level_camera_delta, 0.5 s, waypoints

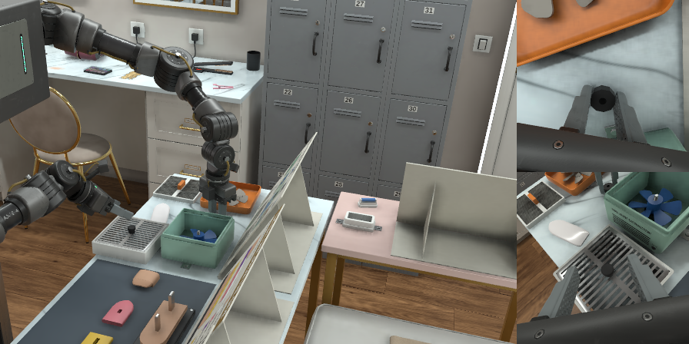R -323 800 1385, 59 64 49, 63 0 -77, 60. L -80 902 1534, 0 100 0, 71 0 -71, 28. Camera 917, 2 44 90, 100 -5 0

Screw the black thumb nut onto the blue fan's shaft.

R500500500 L501459500500500500472
